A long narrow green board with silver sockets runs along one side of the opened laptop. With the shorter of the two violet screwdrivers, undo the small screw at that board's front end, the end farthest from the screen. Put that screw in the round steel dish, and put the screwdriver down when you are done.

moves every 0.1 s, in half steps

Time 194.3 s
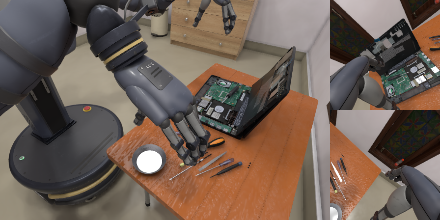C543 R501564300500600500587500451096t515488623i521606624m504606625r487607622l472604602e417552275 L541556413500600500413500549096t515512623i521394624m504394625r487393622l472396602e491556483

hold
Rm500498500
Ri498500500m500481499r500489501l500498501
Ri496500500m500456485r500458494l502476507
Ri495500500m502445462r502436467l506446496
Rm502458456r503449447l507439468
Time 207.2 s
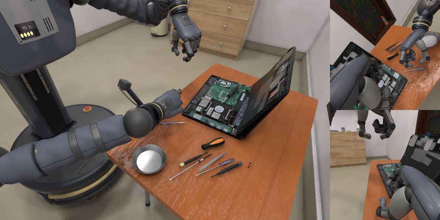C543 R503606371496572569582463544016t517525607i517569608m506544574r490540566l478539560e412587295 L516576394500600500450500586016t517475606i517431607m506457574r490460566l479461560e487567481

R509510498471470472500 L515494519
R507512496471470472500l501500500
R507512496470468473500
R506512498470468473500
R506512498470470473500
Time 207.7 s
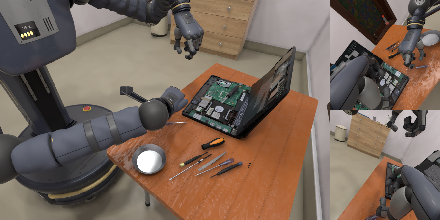C543 R505610370500589546553461575016t517525607i517569608m506544574r490540566l479539560e421582298 L517576395500600500450500586016t517475606i517431607m506457574r490460566l479461560e486566483

R505512496470470473500
R503512497470468473500
R505514496470470473500e523476502
R506514498470470473500e521474501
R503514497470468473500
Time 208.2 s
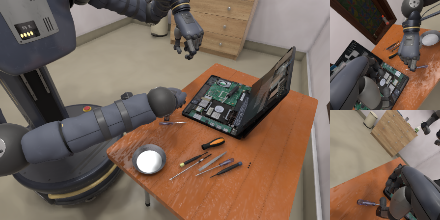C543 R507614368515597521519477595016t517525607i517569608m506544574r490540566l479539560e427576299 L517576395500600500450500586016t517475606i517431607m506457574r490460566l479461560e486566483

R503514497471468472500
R505514496473470473500
R503514497472474476500
R502510499480480482500
R502504499488486489500
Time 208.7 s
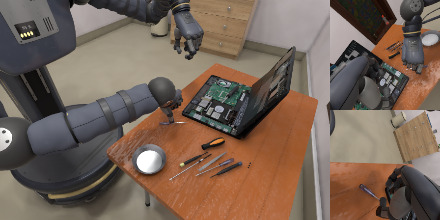C543 R508618367533594505492498600016t517525607i517569608m506544574r490540566l479539560e430573300 L517576395500600500450500586016t517475606i517431607m506457574r490460566l479461560e486566483

R502502499493494495500
hold
R500500500
hold
R500502500
R500514500
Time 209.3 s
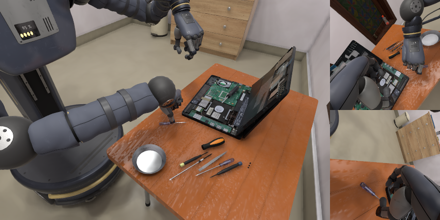C543 R509618366534594503491500600016t517525607i517569608m506544574r490540566l479539560e431572300 L517576395500600500450500586016t517475606i517431607m506457574r490460566l479461560e486566483

R501530502
R501540502
R501542502
R501536502
R500526500
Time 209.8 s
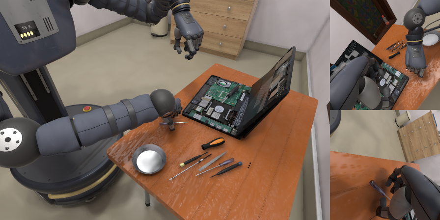C543 R509628367534594503491500600016t517525607i517569608m506544574r490540566l479539560e430576304 L517576395500600500450500586016t517475606i517431607m506457574r490460566l479461560e486566483

R498518501
R498512501
R500506500
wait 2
R499502498t500505500i500496501
R499500498
